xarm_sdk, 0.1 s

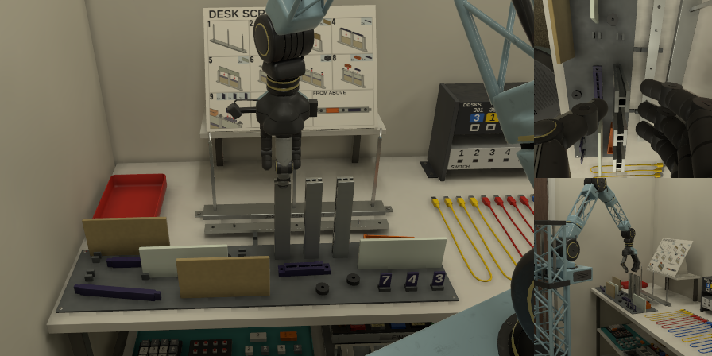R 688 6 230, 7 -4 -100, 90 -43 8, 37, tips 0 -31 176, 30 29 178, 0 29 178, -30 29 178. Base. Camera -116 449 761, 76 -39 -52, -46 -89 -1
arm.set_servo_cartesian([687.8, 5.9, 230.4, 175.2, 0.1, 64.3])
arm.set_gripper_position(205)
arm.move_thumb(0.0, -31.1, 176.0)
arm.move_index(30.3, 29.0, 177.7)
arm.move_middle(0.0, 28.9, 177.7)
arm.move_ring(-30.3, 28.9, 177.7)
base.move(0.0, 0.0, 0.0)

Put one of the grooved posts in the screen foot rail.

arm.set_servo_cartesian([687.9, 4.7, 213.2, 175.0, -0.4, 64.3])
arm.set_gripper_position(177)
arm.move_thumb(0.0, -24.1, 175.0)
arm.move_index(30.3, 26.9, 177.7)
arm.move_middle(0.0, 26.9, 177.7)
arm.move_ring(-30.3, 26.9, 177.7)
